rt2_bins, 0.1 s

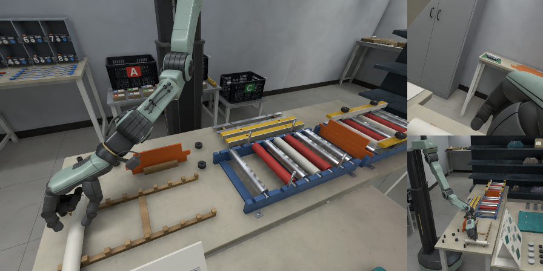R 600 -565 66, 31 -31 -90, -8 -95 30, 18, tips 19 30 148, 20 82 150, 8 52 89, -13 49 79. Base. Camera 937 -402 487, -71 38 -59, 46 89 2

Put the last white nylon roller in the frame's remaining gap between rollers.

0 128 128 128 128 128 128 216 128 128 128 128 128 128 128 128 128 128 128 128 128 128 128
